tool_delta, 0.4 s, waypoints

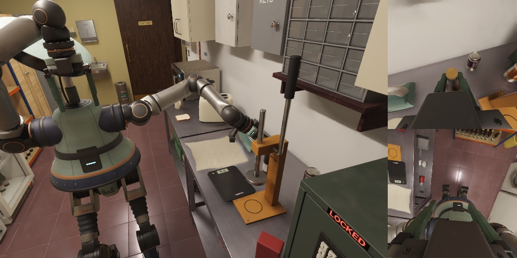R -345 216 582, 0 100 0, -94 0 -35, 80. L 299 498 756, 79 62 2, 4 -2 -100, 27. Camera 668, -3 48 88, 100 6 0

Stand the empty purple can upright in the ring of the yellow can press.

R500500500 L495497503500500499552
